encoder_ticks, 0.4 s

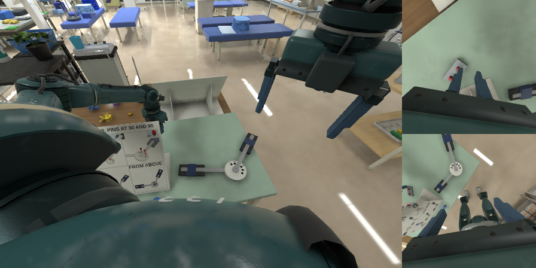R joints 109 14 -77 101 -68 103 -89, 352 4 466, 0 0 -100, 0 -100 0, 110. L joints 60 69 -87 77 85 -64 9, 430 492 89, 0 1 -100, 0 -100 -1, 28. Torso joints 481. Base. Head 31 49. Camera 96 41 646, 56 34 -75, 52 -85 0
3286,2212,1169,3192,1270,3219,1032,110,2730,2833,1062,2921,3010,1323,2152,28,481,0,0,2048,2405,2602

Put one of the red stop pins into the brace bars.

3285,2212,1168,3194,1270,3218,1033,110,2706,2845,1030,2879,3043,1381,2094,28,482,0,0,2048,2404,2601
